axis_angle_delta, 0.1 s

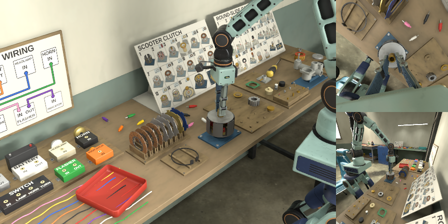R 440 26 944, 0 0 -100, 76 -65 0, 23. Base. Camera -227 1211 1778, 52 -67 -53, -80 -60 -2

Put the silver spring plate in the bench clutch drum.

position: 0.0 0.0 -1.3; rotation: -0.02 -0.75 -0.66 0.1; gripper: 1.4
base: 0.0 0.0 0.0
